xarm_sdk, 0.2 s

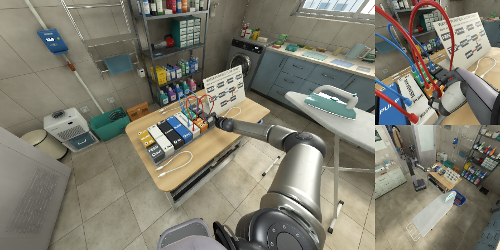R 616 -289 901, 47 69 -55, 76 -63 -15, 2, tips 14 28 89, 16 48 91, 6 38 53, -8 36 47. Base. Head -18 48. Camera 126 -27 1464, 64 -21 -74, -31 -95 0
arm.set_servo_cartesian([616.2, -288.7, 901.4, -165.1, -55.3, 38.2])
arm.set_gripper_position(21)
arm.move_thumb(13.8, 28.4, 89.4)
arm.move_index(15.6, 48.3, 91.3)
arm.move_middle(5.6, 37.7, 52.6)
arm.move_ring(-8.4, 36.0, 47.3)
base.move(0.0, 0.0, 0.0)
head.move(-18.0, 47.9)

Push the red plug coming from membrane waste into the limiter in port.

arm.set_servo_cartesian([623.7, -286.9, 895.3, -171.8, -60.5, 53.4])
arm.set_gripper_position(0)
arm.move_thumb(16.4, 44.8, 80.6)
arm.move_index(18.8, 32.3, 80.4)
arm.move_middle(5.6, 37.7, 52.5)
arm.move_ring(-8.4, 35.8, 47.5)
base.move(0.0, -0.1, 0.0)
head.move(-18.1, 47.9)
